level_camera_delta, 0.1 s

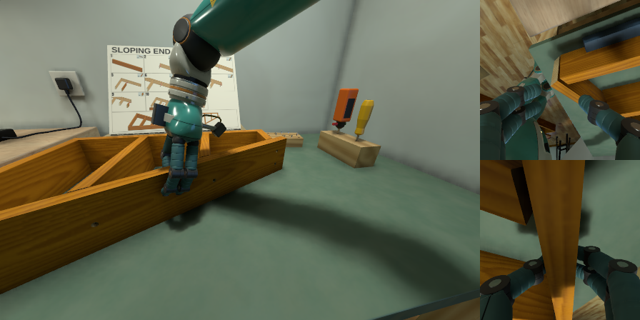R -128 163 249, -27 94 -21, 61 0 -79, 15, tips 0 -16 144, 12 16 146, -12 16 146. L -432 47 70, 37 93 -9, 23 0 97, 44, tips 0 31 145, 12 -30 147, -12 -30 147. Base. Head 0 25. Camera 234, 0 42 91, 100 0 0

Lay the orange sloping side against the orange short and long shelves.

R498502504500500500485t500531482i500473487m500472486 L500500500500500500499t500500500i500500500m500500500 B500500500
